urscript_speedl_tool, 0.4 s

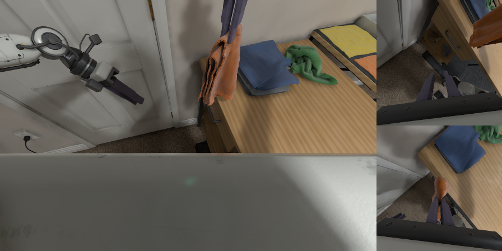R 101 214 367, 5 100 8, 84 0 -55, 8. L -194 429 326, 54 84 -1, 80 -51 -32, 31. Base. Head 0 63. Camera 1322, 0 89 45, 100 0 0

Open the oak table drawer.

speedl(in_tool([0.026, 0.064, 0.002, 0.05, -0.02, 0.45]), a=5) # right
rq_move(245) # right
speedl(in_tool([0.053, 0.046, 0.136, -0.22, 0.25, -0.45]), a=5) # left
rq_move(194) # left
set_base([0.000, 0.000, 0.000])
set_head([0.00, 0.00])
